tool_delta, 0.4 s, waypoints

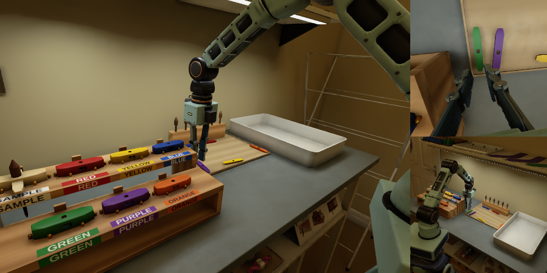R 1 333 684, 0 100 -1, 68 0 73, 24. Base. Camera 409, 3 36 93, 100 -7 0

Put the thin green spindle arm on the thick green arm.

R499501534500501520500
